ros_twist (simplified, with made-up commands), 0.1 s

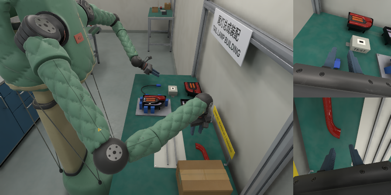R 780 -239 896, -1 0 -100, -95 -30 1, 37. L 576 380 916, 85 -1 -53, -1 -100 0, 30. Base. Camera 537 -925 1616, -3 81 -58, 100 4 0

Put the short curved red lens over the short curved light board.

right_twist: {linear: {x: 0.120, y: -0.205, z: -0.101}, angular: {x: -0.01, y: 0.01, z: -0.46}}
right_gripper: {position: 0.037}
left_twist: {linear: {x: 0.000, y: 0.000, z: 0.000}, angular: {x: 0.00, y: 0.00, z: 0.00}}
left_gripper: {position: 0.030}
cmd_vel: {linear: {x: 0.000, y: 0.000}, angular: {z: 0.00}}
